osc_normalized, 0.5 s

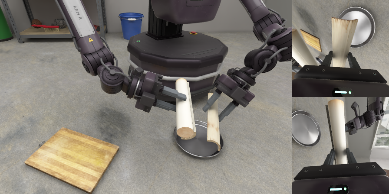R 409 -295 224, 56 78 -28, 17 23 96, 37. L 446 -168 162, -8 -56 -83, 64 61 -47, 48. Camera 710 -579 524, -71 40 -58, 48 88 2

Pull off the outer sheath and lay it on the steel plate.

[0.000, 0.000, 0.000, 0.000, 0.000, 0.000, 0.49, -0.011, 0.102, -0.266, 0.266, -0.390, -0.300, 0.22]
